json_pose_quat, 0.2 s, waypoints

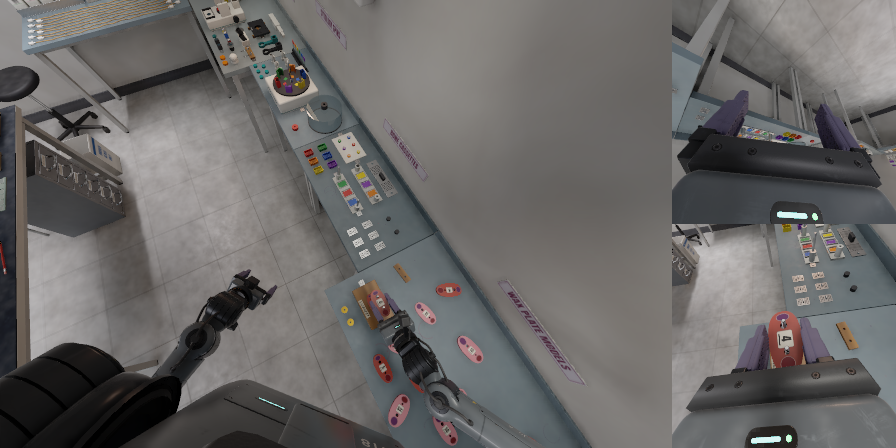R 297 -107 180, 62 56 -55, 70 -71 7, 45. L 231 292 183, 44 5 -90, 19 97 15, 94. Base. Camera 213 18 984, 34 11 -93, 32 -95 0
{"right": {"position": [0.297, -0.107, 0.180], "rotation": [0.153, -0.808, -0.349, -0.450], "gripper": 0.045}, "left": {"position": [0.231, 0.292, 0.183], "rotation": [0.221, 0.108, 0.968, 0.051], "gripper": 0.094}, "base": [0.000, 0.000, 0.000]}

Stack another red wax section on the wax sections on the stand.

{"right": {"position": [0.298, -0.108, 0.175], "rotation": [0.158, -0.818, -0.347, -0.431], "gripper": 0.035}, "left": {"position": [0.230, 0.291, 0.183]}}
